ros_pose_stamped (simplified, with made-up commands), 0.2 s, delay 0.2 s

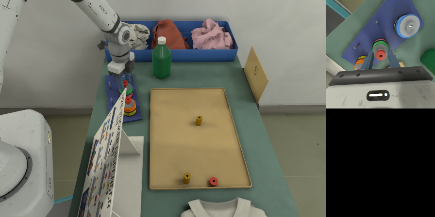R 455 318 76, 0 0 -100, 71 70 0, 38. Base. Camera 365 -398 720, 22 62 -75, 95 -32 1
pose: {position: {x: 0.4554, y: 0.3177, z: 0.0762}, orientation: {x: -0.387, y: -0.922, z: 0.001, w: 0.002}}
gripper: {position: 0.0377}
base: {forward: 0.0000, left: 0.0000, turn_left: 0.000}

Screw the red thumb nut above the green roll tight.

pose: {position: {x: 0.4546, y: 0.3176, z: 0.0762}, orientation: {x: 0.073, y: -0.997, z: 0.002, w: 0.002}}
base: {forward: 0.0002, left: 0.0000, turn_left: 0.000}
